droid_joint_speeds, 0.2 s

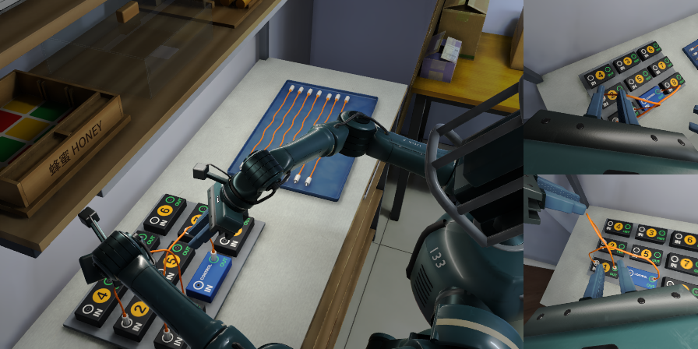R joints 102 0 -79 71 -110 75 45, 571 128 1080, 56 30 -77, 48 -88 1, 24. L joints 106 37 -93 54 -68 67 -25, 685 246 1078, 49 -42 -77, -65 -76 1, 24. Torso joints 321. Base. Camera 164 765 1882, 29 -70 -65, -92 -38 0

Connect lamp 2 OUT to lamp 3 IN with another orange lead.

[0.00, 0.01, 0.00, 0.01, 0.00, 0.00, 0.00, 0.79, 0.00, 0.00, 0.00, 0.00, 0.00, 0.00, 0.01, 0.79, 0.000, 0.018, -0.047, -0.05]
